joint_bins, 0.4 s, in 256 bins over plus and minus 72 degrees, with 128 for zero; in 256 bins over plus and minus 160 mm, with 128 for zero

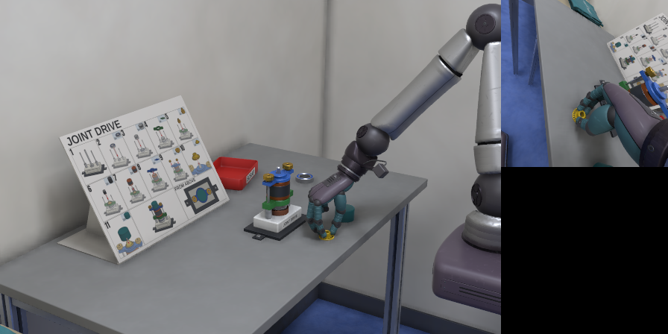R joints 50 23 52 128 39 19 -89, 425 74 19, 0 0 -100, 64 76 0, 10, tips 16 32 124, 24 57 126, 6 58 125, -10 43 57, -22 41 52. Torso joints 601. Base. Camera -253 1469 749, 50 -79 -35, -84 -54 0

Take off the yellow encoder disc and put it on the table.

129 126 128 128 128 130 129 76 128 116 129 129 141 129 128 140 129 128 127 129 127 127 130 128 128 128 128
